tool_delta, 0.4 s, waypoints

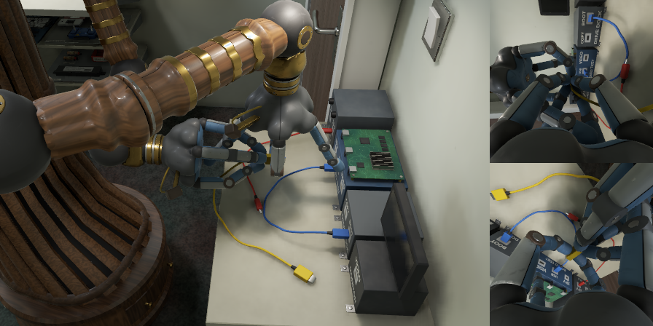R 62 577 600, 0 100 0, 5 0 100, 5, tips 0 -12 162, 130 0 170, 2 13 162, -123 0 175. L 23 565 603, 100 9 -3, -9 71 -70, 5, tips 0 12 179, 14 0 180, 0 -12 180, -10 0 182. Camera 679, 0 69 72, 100 0 0

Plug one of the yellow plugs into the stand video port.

R500500500500500500495t500511491i501500500m497482485r494500496 L500500500500500500495t500488494i484500491m500518490r516500488
